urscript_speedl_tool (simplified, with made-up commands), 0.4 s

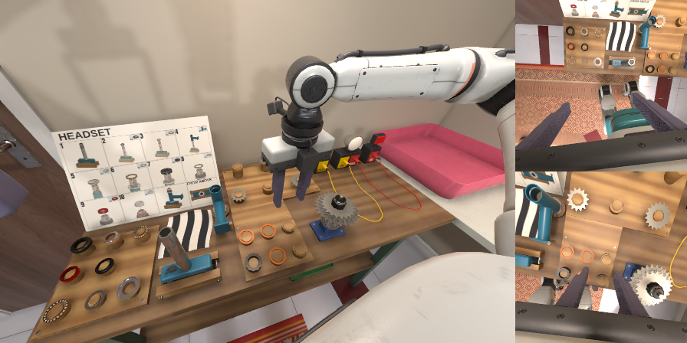R 77 321 286, 1 100 2, 94 -1 34, 52. L -244 90 52, 0 100 0, 89 0 46, 128. Base. Camera 475, 0 64 77, 100 0 0

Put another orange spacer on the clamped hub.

right: speedl(in_tool([0.018, -0.094, 0.169, 0.00, -0.05, 0.12]), a=5)
right: rq_move(152)
left: speedl(in_tool([0.000, 0.000, 0.000, 0.00, 0.00, 0.00]), a=5)
left: rq_move(0)
set_base([0.000, 0.000, 0.000])
